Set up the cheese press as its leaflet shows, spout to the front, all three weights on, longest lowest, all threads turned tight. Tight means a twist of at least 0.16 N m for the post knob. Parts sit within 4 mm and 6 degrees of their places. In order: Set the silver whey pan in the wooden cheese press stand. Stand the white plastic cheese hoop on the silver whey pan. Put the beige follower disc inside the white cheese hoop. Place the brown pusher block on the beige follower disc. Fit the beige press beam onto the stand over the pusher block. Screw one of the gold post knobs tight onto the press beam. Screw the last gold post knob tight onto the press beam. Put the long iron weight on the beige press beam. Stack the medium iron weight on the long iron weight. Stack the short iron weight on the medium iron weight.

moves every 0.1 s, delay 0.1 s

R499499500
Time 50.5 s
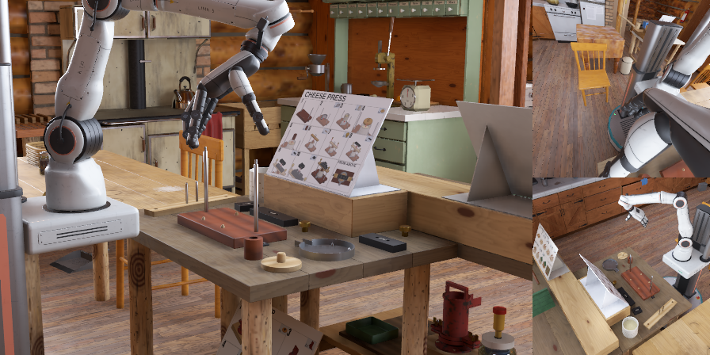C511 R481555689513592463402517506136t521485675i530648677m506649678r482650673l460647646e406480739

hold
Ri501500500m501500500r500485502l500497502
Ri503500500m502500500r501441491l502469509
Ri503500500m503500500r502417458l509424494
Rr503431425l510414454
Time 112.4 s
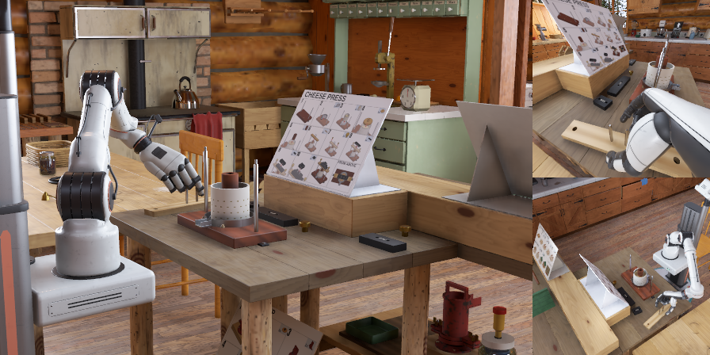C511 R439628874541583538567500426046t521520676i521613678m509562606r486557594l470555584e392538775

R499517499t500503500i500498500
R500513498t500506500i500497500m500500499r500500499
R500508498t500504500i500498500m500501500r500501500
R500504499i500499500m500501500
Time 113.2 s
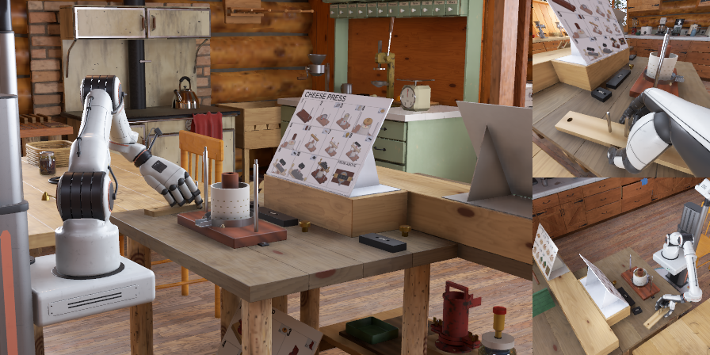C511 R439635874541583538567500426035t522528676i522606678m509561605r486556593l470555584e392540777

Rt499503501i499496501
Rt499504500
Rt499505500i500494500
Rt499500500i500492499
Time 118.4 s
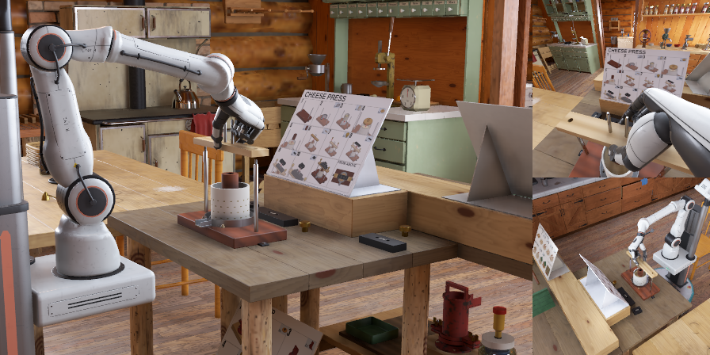C511 R476575798469583547584500555029t521532676i521600678m509564589r485561580l469559572e380508699

R500502500
hold
hold
hold
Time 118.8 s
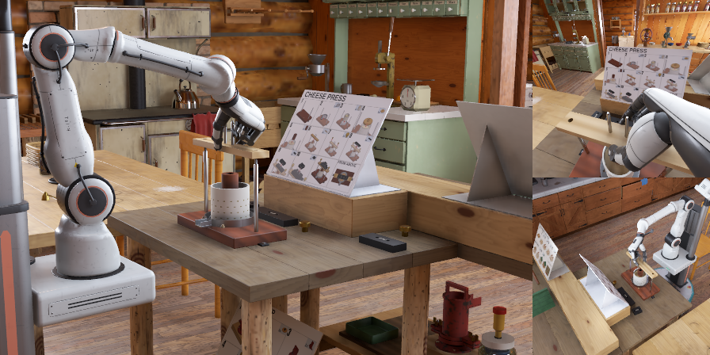C511 R476576799468583547583501555029t521532676i521600678m509564589r485561580l469559572e381507699

hold
R501499499501500500500t502532492
R501499499501500499500
R500501499501500499500
R500503499
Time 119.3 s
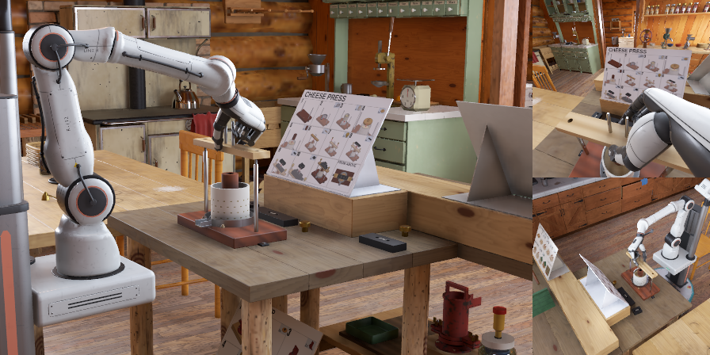C511 R476576799469582548583499555029t521532676i521600678m509564589r485561580l469559572e381508699

R500504499
R500504499
R500505499
R500505499
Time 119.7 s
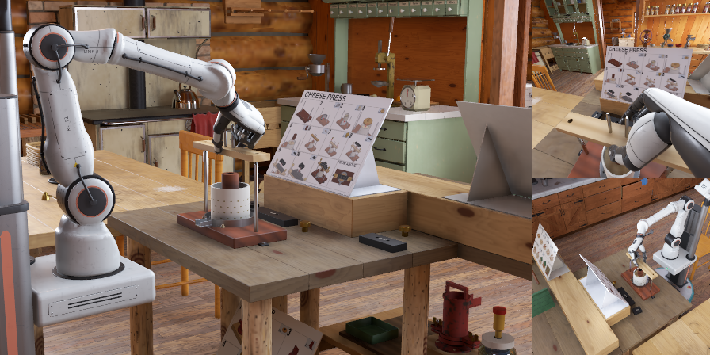C511 R476579798469582548583499555029t521532676i521600678m509564589r485561580l469559572e381507699

R500505500
R500504500
R500504499
R500504499
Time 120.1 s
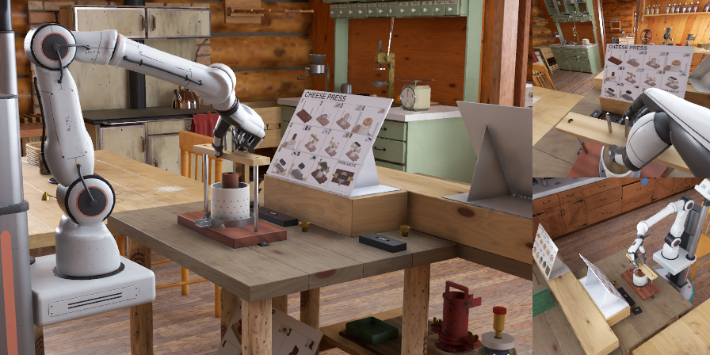C511 R476581799469582548583499555029t521532676i521600678m509564589r485561580l469559572e382507700

R500504499
R500505499
R500505499
R500505500
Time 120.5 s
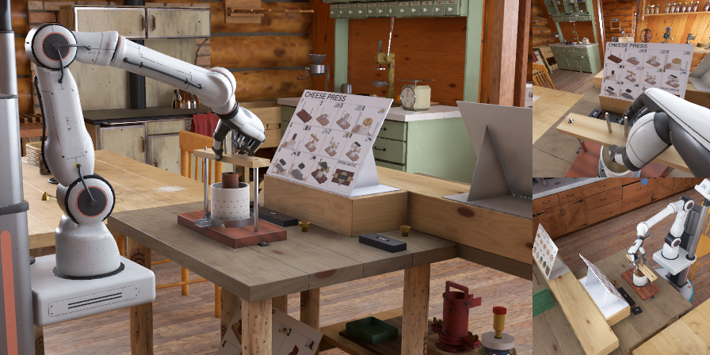C511 R476583798469582548583499555029t521532676i521600678m509564589r485561580l469559572e382507700

R500504500
R500504499
R500504499
R500505499
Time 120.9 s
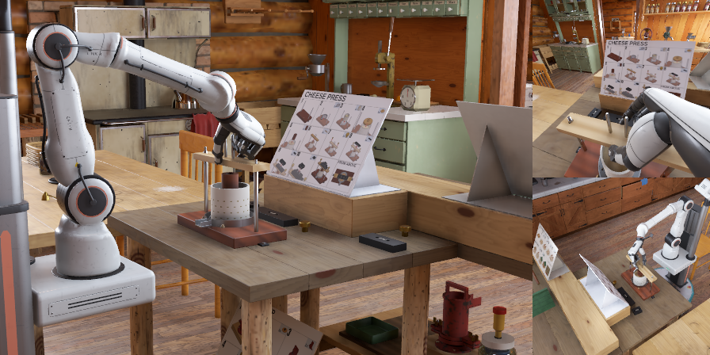C511 R476586799469582548583499555029t521532676i521600678m509564589r485561580l469559572e383507700

R500505499
R500505499
R500505499
R500505500
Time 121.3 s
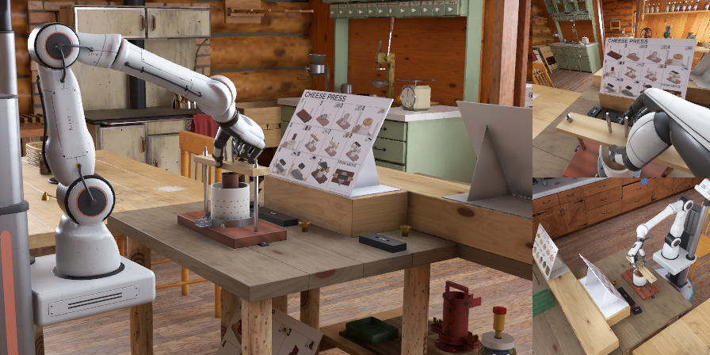C511 R476589798469582548583499555029t521532676i521600678m509564589r485561580l469559572e384507700

R500504500
R500504499
R500504499
R500505499
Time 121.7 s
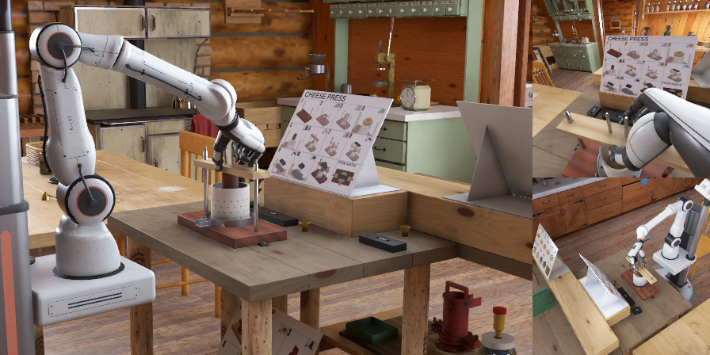C511 R477591799469582548583499555029t521532676i521600678m509564589r485561580l469559572e384507701

R500504499
R500502499
hold
R500501500
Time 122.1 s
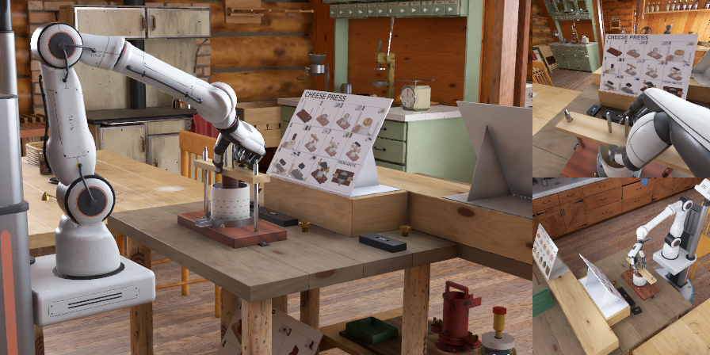C511 R477592799469582548583499555029t521532676i521600678m509564589r485561580l469559572e385507701

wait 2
Rt502525494i504476494
R499500500t500508499i501492499
Rt500499500i500501500
Rt500499500
Rt500498500i500501500
Rt500498500i500502500
R500498499t500495500i500505500m500499503r500499502l500499502
R500497499t500493500i500509500m500499508r500500505l501497504
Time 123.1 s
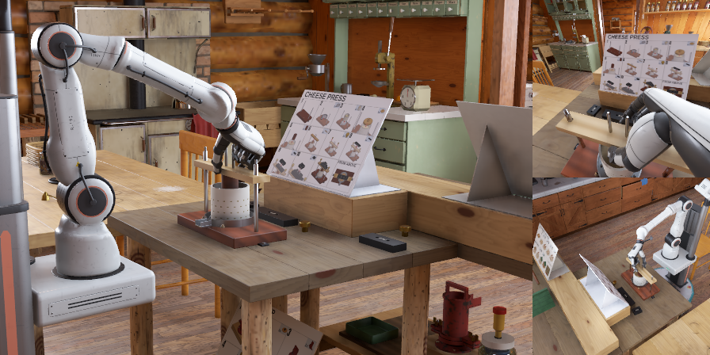C511 R476592799469582548583499555037t521526677i521606678m509563591r485560581l469558573e385507701

Rt500495500i500506500m500499508r500499506l501497508
Ri500502500m500500509r501495506l501499505
Rm500500508r501496506l501500503
Rm500500507r500499506l501500502
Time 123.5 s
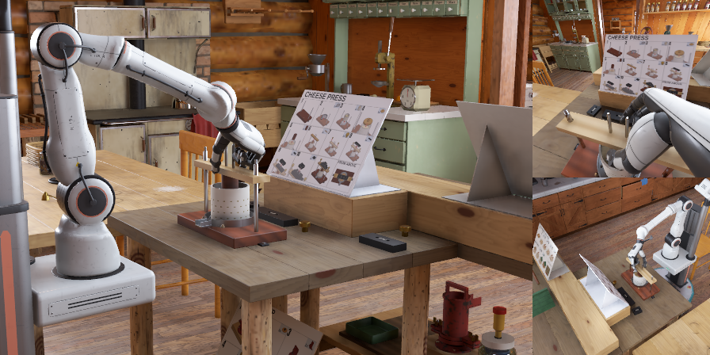C511 R476591799469582548583499555042t522523677i521610678m509562601r486556588l469556580e385507701

R500499500r500501505l500500502
R500495500r500500503l500500502
R500489499r500500502l500500503
R500483499
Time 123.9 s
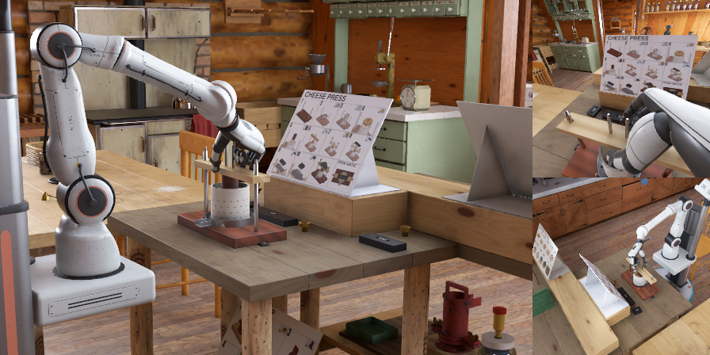C511 R476588799469582548583499555042t521523677i521610678m509562605r486557594l469556583e384507701

R500477499t500504500i501497500
R499469498500501500500t500506500i501494500
R498463493498503499500i500494500
R500459482496507498500t500505500i500494500
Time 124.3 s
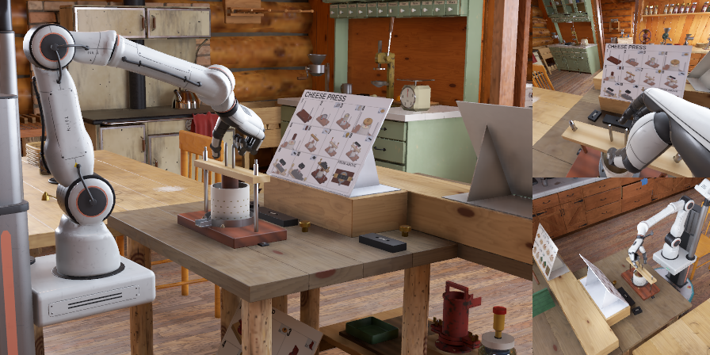C511 R476575796472583548585499552034t522528677i521605678m509562605r486557594l469556584e379508698

R506460472494511497500t500504500i500495500
R525482474492514497500
R543506484490516497500t501509498i501490498m500500497r500500497l501500498
R551523497488517497500t500501500i500498500m499500500r499500500l501499501
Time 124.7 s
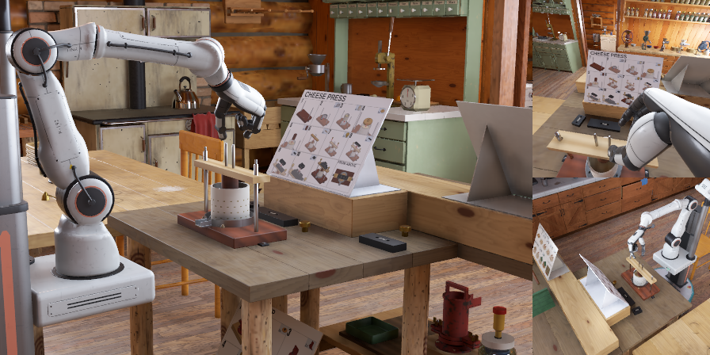C511 R490570787486590542595500532023t522535676i522596677m509562604r486557592l470556583e376509697

R549526505488517497500i499502500m500500501r500500501
R544528510488518497500t499497501m500500502
R541529513489518497500
R539533515489518497500
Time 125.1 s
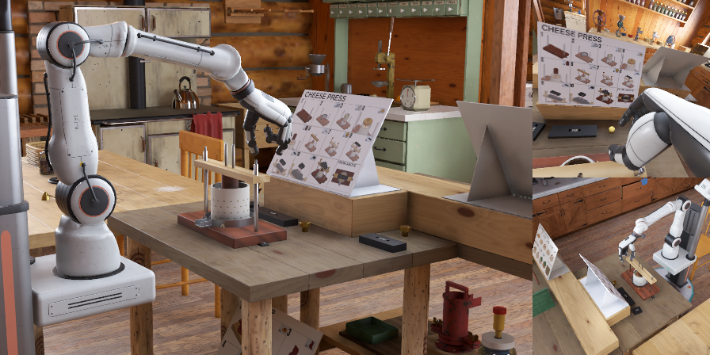C511 R509583791497596529600502506028t521532677i521601678m509562605r486557594l470555585e393506705

R539540517487519499500
R536546518487520500500
R532551517488519500500
R526556514489517500500
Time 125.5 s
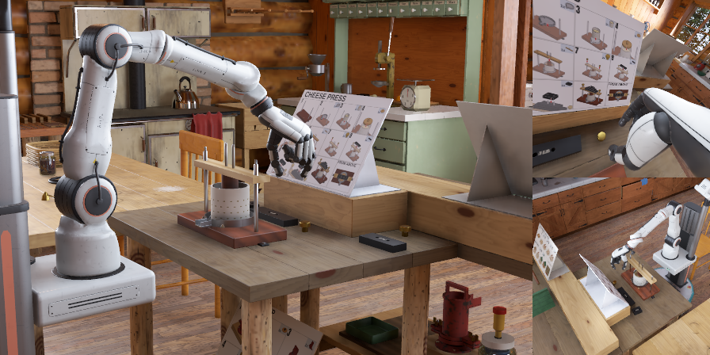C511 R524603797500599511597502477028t521532677i521601678m509562605r486557594l470555585e414509723

R519559511490515501500
R512557508492512501500
R507550505495508500500
R502538502498505500500
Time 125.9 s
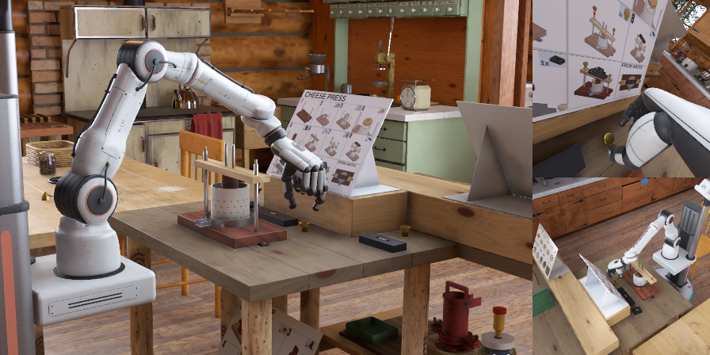C511 R529624800500600501593501463028t521532677i521601678m509562605r486557594l470555585e428519739

R500527500499502500500
R500514500
R499505499
hold
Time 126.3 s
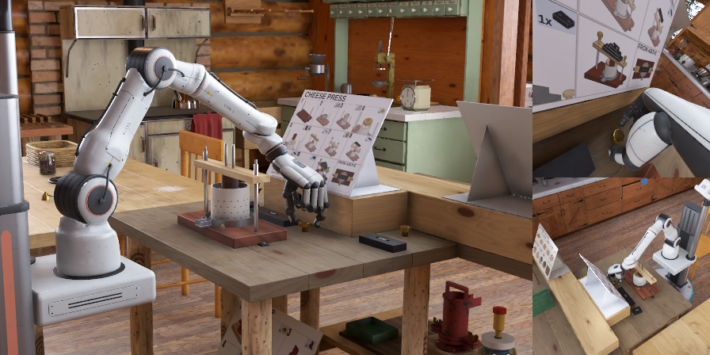C511 R529631800499600500592501461028t521532677i521601678m509562605r486557594l470555585e431521742

hold
hold
R500498500
R500491500e501493501
R500483499e501484501
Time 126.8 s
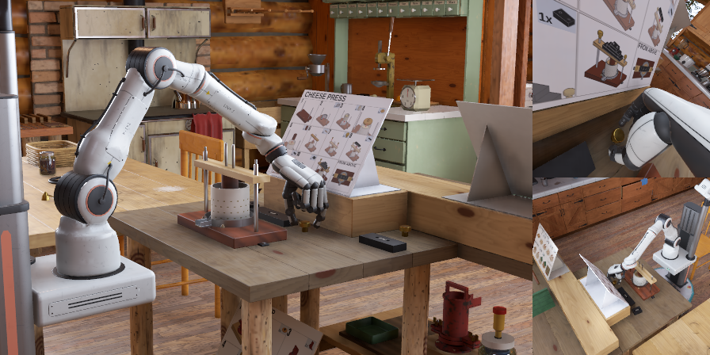C511 R529630800499600500592501461028t521532677i521601678m509562605r486557594l470555585e431520742

R500476499e500478500
R499474499e499478500
R499474499e499479499
R499479499e500480500
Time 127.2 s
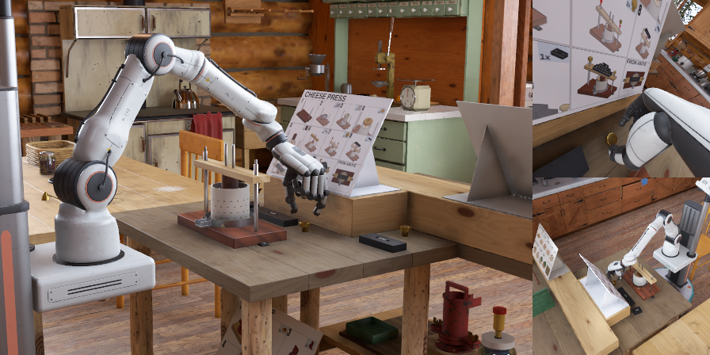C511 R529618800500600500592500461028t521532677i521601678m509562605r486557594l470555585e431510742

R500488499e503484502
hold
hold
hold
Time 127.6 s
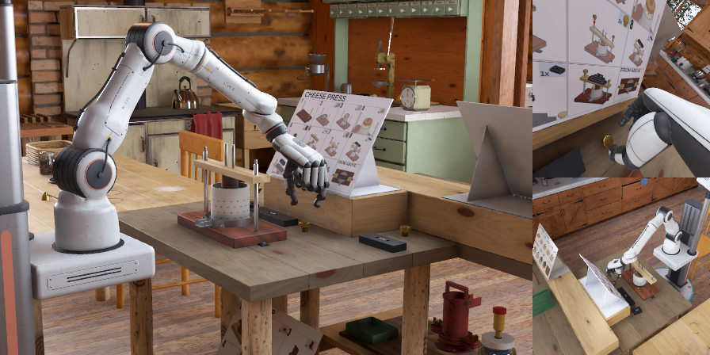C511 R529617800499600500592501461028t521532677i521601678m509562605r486557594l470555585e431506742

hold
hold
R499506499
R498514498
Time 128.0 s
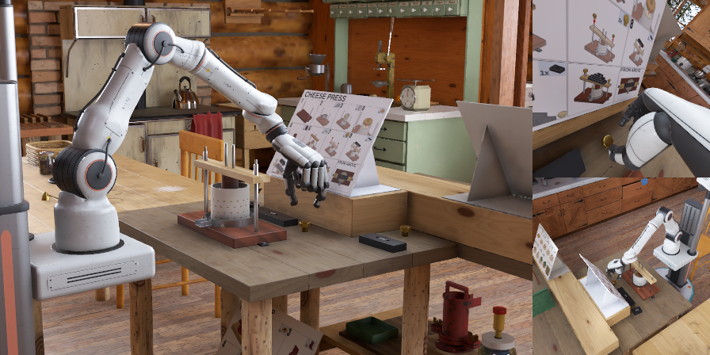C511 R529618800500600500592501461028t521532677i521601678m509562605r486557594l470555585e431507742

R498520498
R498520499
R499519499
R499517499t500501500i500498500
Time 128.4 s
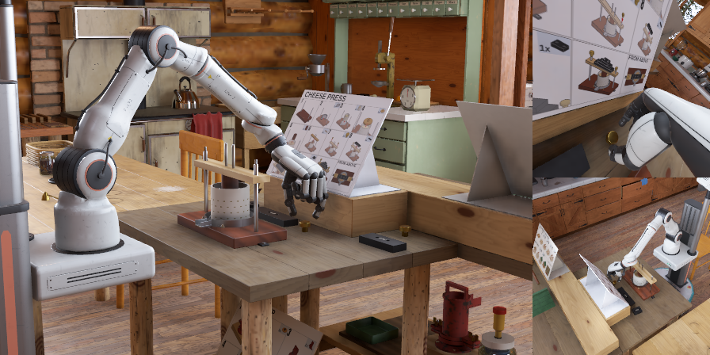C511 R529627800499600500592501461028t521532677i521601678m509562605r486557594l470555585e434509745

R499512499t500505499i500497499m500500499r500500498l500501499
R499507499t500503500i500498500m499500500r500500499l500501500
R500504499t500501500
R500502499t501507499i501493499m500500498r500500498l500500499
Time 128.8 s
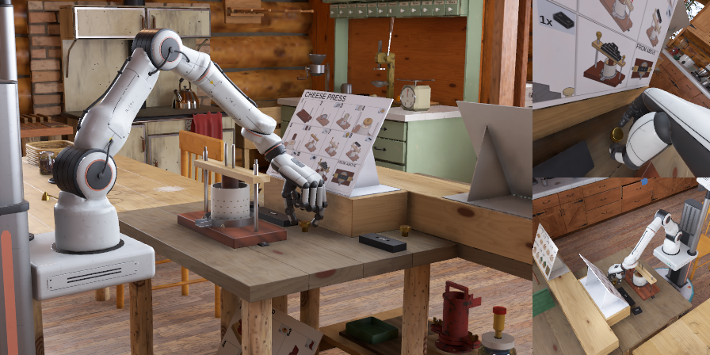C511 R528631800499600500592501461024t521535676i522599678m508562605r486557593l470556585e435510746

Rt500501500i500499500m500500501r500500501l500499500
Rt500503500i500497500m500500501r500500501
Rt500508498i500492498m500500497r500501497l501500497
Rt499503500i499497500m500500501r499500500l501500500
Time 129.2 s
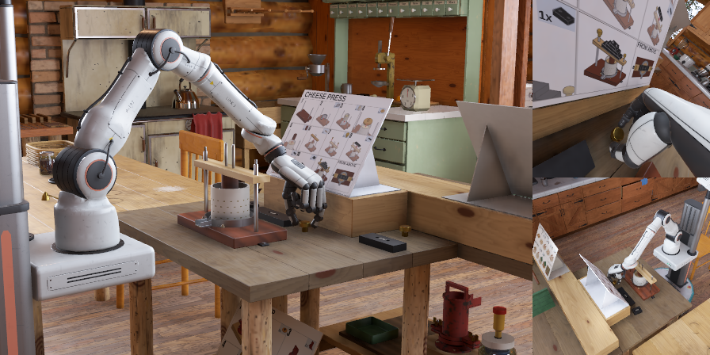C511 R528631800500600500592501461013t522543675i522592677m509562603r486557591l470555583e435510746

Rt500502501i499498501
Rt500501500i500499500m500500502r500500502
Rt501513497i502486497m500500496r500501497l500501497
Rt502523493i503477493r500500496l501500496
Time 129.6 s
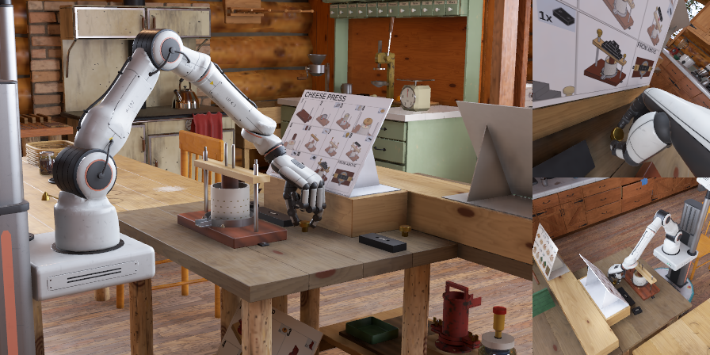C511 R528631800500600500592501461012t521543676i522591677m509561604r486557593l470555584e435510746

Rt502523493i503478493m500500495r500500496l501501496
Ri503479493m500500495r500500496l501501496
Rr500501496
Rm500500496r500501496l500501497
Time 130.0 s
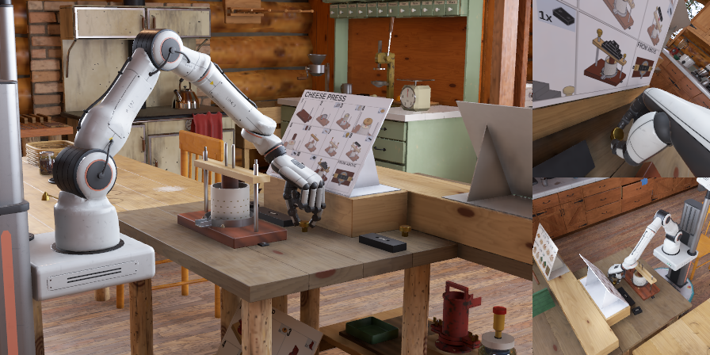C511 R528631800500600500592500461010t521544676i522590677m509562597r486558586l470557578e435510746

Rm500500496r500501496l500501497
hold
Rm500500496r500501496l500501497
hold
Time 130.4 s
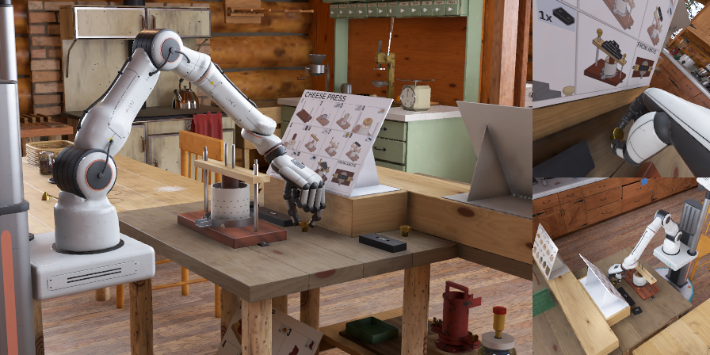C511 R528631800500600500592500461010t521544676i522590677m509562592r486559582l469558574e435510746

Rm500501497r499501497l500501498
hold
Rm500502498r499502499l500501499
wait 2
R499496499
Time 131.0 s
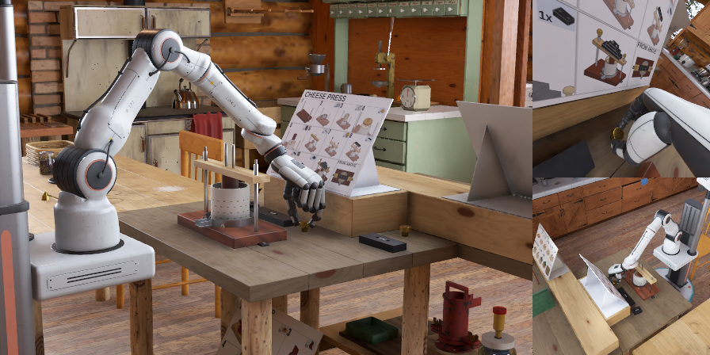C511 R528631800500600500592501461011t521544676i522590677m509564589r485560580l469560572e435510746

R499492499
R499486499
R500481499
R499471500500498500500
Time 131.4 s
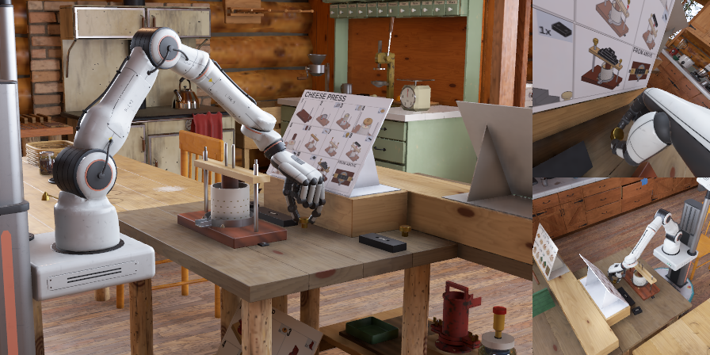C511 R528626800500600500592500461011t521544676i522590677m509564589r485560580l469560572e433508744

R498461500500495500500
R494450501500487500500
R489442503500479500500
R483444506500475500500
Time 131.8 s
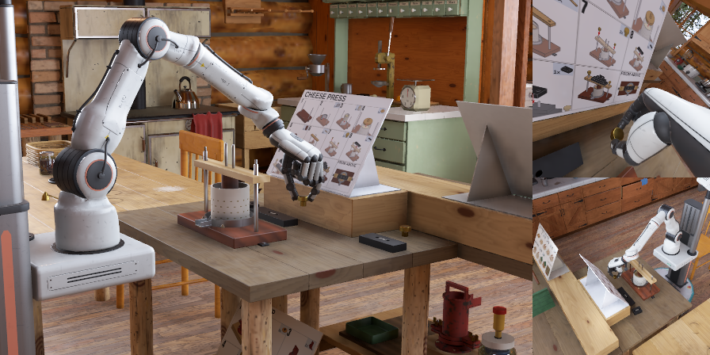C511 R525603801500600500599500484011t521545676i522590677m509564589r485560580l469560572e425501735

R477451509500474500500
R472460511500473501500
R469466512500473501500
R466472513501473501500
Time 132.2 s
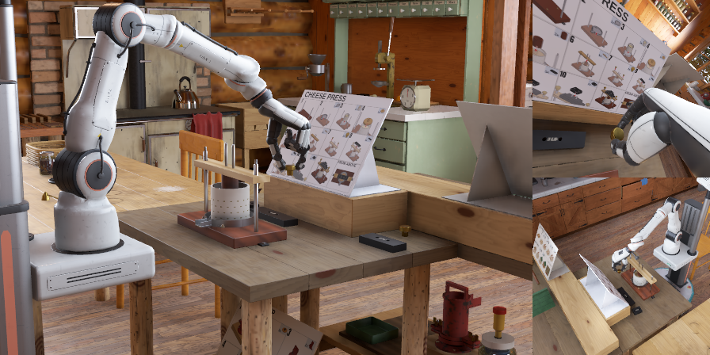C511 R515588805501600499598500519011t521544676i522590677m509564589r485560580l469560572e413494724

R464475514501473501500
R463479514501473501500
R462481515501472502500
R461483516501473502500
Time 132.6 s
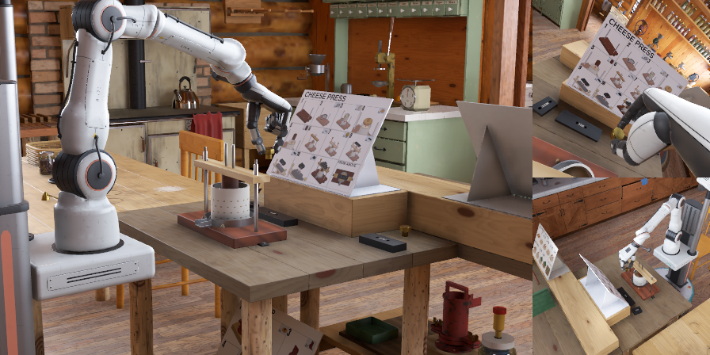C511 R497578813501600499579500561011t521545676i522590677m509564589r485560580l469560572e404492716

R459484517501473502500
R456486517501473502500
R454486518501473502500
R449487521501474502500
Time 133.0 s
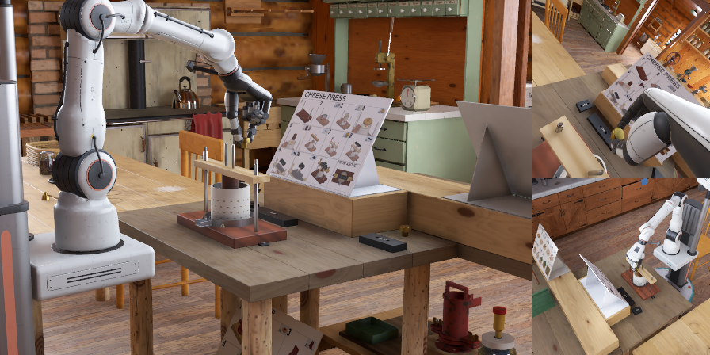C511 R480572819502600499553500585011t521545676i522590677m509564589r485560580l469560572e399491711

R447489522501476502500
R451494520501481502500
R460500516501488503500
R473507510500494503500
